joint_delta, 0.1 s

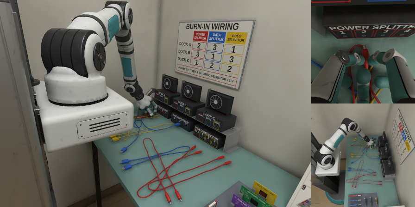R joints -48 64 89 -88 27 -85, 583 411 821, 60 -1 -80, -66 -57 -49, 22, tips 0 -9 143, 17 3 141, 16 22 108, 13 -17 93, -26 -9 108. Torso joints 780. Base. Camera -40 -470 1305, 55 75 -36, 82 -58 6

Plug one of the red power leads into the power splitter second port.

R504519449615517411485t500508494i486491493m500500500r500500500l500500500 B500500500
